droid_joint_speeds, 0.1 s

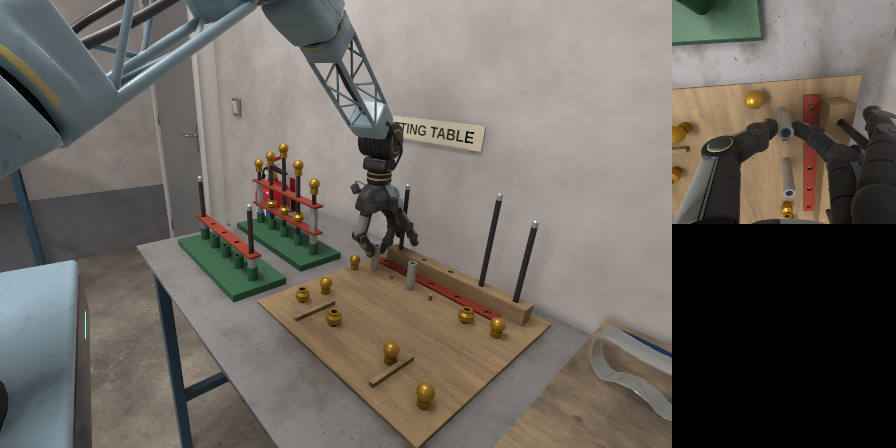R joints -35 55 -10 76 10 47 23, 784 397 75, 6 1 -100, 100 0 6, 15, tips 0 -19 176, 30 108 169, 0 19 178, -30 107 170. Torso joints 575. Camera 219 -256 466, 52 78 -36, 84 -54 4

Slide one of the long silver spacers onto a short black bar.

[-0.01, -0.12, -0.01, 0.02, -0.02, 0.10, 0.01, 1.00, 0.000, 0.000, 0.000, 0.000, -0.027, 0.015, 0.000, 0.000, 0.000, 0.000, -0.040, 0.016, 0.001]
